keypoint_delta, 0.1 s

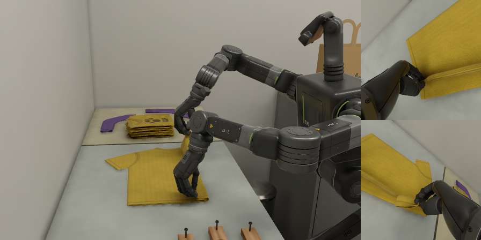R 34 469 1289, 17 98 1, -98 17 -2, 0, tips 13 53 119, 26 48 123, 4 61 126, -12 51 122, -28 53 109. L 46 559 1002, 34 94 4, 88 -33 33, 0, tips 16 -45 122, 21 -59 126, 4 -55 125, -12 -50 122, -28 -52 109. Base. Camera 587, 0 31 95, 100 -1 0

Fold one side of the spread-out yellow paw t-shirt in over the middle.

R482505498506498501506499502t507525482i493489494m501484493r500501500l500500500 L500500500t505467480i499526488m501511495r500500500l500500500 B500500500
